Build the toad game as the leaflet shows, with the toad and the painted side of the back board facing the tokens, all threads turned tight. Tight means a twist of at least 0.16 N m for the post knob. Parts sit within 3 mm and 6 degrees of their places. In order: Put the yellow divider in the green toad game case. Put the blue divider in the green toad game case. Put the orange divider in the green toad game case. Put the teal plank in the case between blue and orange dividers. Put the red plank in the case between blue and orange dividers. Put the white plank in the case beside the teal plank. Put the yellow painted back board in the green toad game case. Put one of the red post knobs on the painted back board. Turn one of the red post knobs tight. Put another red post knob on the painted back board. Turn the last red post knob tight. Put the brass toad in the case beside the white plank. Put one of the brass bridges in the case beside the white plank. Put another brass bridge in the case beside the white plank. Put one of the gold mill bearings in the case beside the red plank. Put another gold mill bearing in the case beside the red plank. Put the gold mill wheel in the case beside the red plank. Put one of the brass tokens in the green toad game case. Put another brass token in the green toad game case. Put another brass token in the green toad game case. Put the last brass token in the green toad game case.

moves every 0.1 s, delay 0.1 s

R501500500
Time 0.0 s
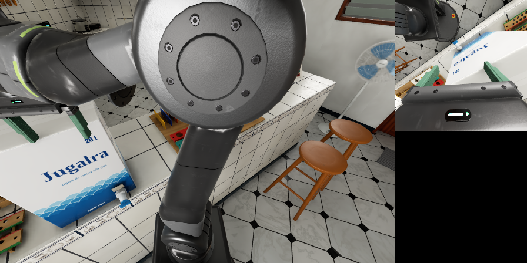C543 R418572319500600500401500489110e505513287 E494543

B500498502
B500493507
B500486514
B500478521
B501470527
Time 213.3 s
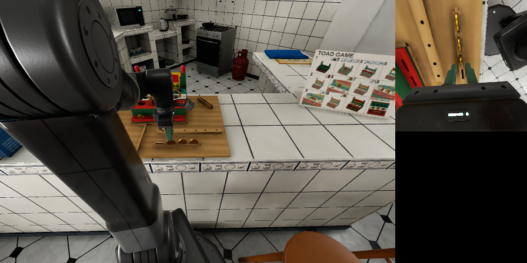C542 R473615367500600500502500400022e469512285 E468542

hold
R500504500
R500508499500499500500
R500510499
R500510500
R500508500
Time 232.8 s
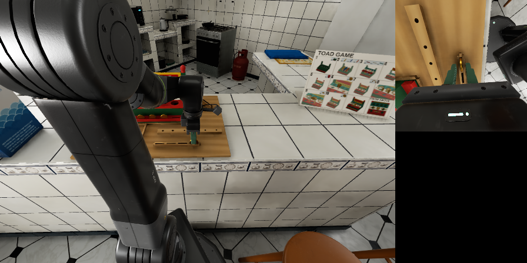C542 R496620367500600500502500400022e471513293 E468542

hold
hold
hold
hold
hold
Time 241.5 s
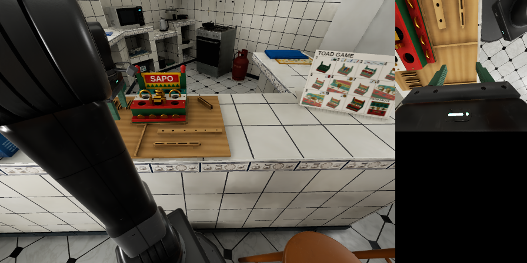C542 R431587370500600500502500400070e467513286 E468542

done
